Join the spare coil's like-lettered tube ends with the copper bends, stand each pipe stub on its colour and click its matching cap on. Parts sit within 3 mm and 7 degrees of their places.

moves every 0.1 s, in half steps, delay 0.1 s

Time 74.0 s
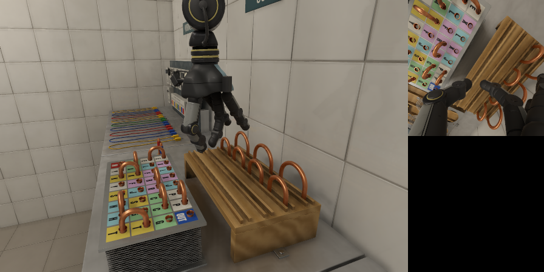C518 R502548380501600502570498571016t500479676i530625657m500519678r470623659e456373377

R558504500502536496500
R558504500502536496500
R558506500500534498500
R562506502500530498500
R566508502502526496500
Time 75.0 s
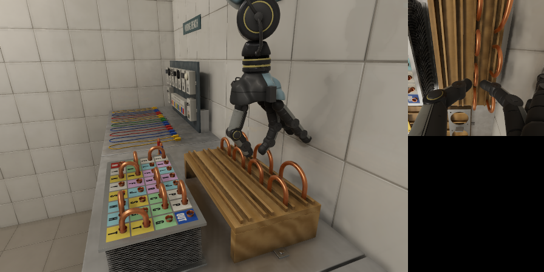C518 R528553380505600502594495533016t500479676i530625657m500519678r470623659e460388382

hold
hold
R500512500500498500500
R500522500500496500500
R500528500
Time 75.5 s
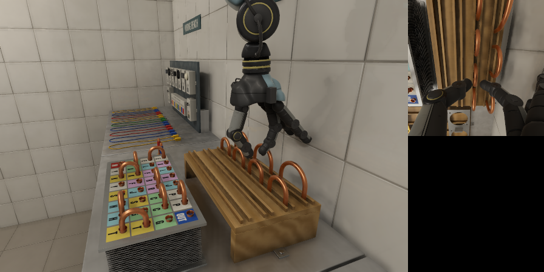C518 R528554380505600502594495534016t500479676i530625657m500519678r470623659e460388382

R502526500
R502518500
R500512500
hold
hold
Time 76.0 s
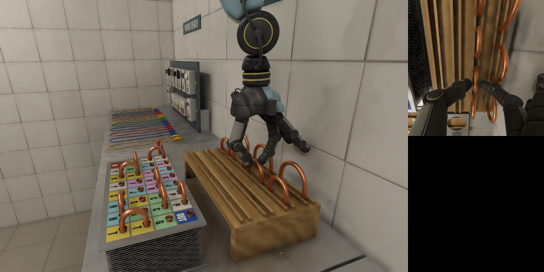C518 R528560381505600502594495535016t500479676i530625657m500519678r470623659e461394382

Rt500501500m500499500r500502498
Rt500504500m500495500
hold
Rt500504500m500495500
Rt500504500m500495500
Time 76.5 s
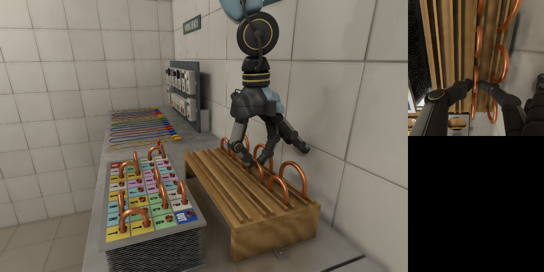C518 R528560380505600502594495535009t500482676i530625657m500515678r470622659e461394382

Rt500504500m500495500
Rt500501500i500498502m500497499r500501499
Rt500501499i500495504r500499500
R498498498i500495505r500499501
R498482498i500495504
R496462496500498500500i500495504r500501499
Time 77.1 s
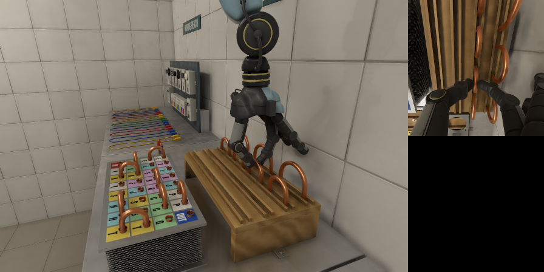C518 R528560380505600502594495535007t500483676i530621660m500513678r470619662e461394382

R479452485500494500500
R458452471500488500500
R439456454500480502500r500498501
R426460445500470502500
R420466439498466502500i500499501r500496503
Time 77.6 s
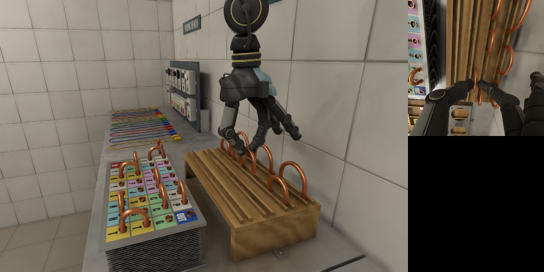C518 R520549375505600502590494543007t500483676i530616664m500513678r470619662e459379375

R418472439498466502500
R416476439500466504500
R416480437500466504500
R416484435498466502500
R416488437498466502500
